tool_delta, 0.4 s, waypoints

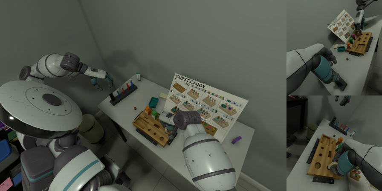R 46 738 374, 0 100 -1, -57 1 82, 3, tips 21 41 153, 24 74 155, 9 55 79. L -340 581 621, 1 100 0, -97 0 -25, 38, tips 22 -29 153, 33 -87 155, 9 -87 155. Camera 1634, -10 74 66, 99 13 0

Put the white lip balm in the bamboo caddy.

R499499505498501500497t502513496i502486495m500500500 L500500500500500500499t500500500i500501500m500500500
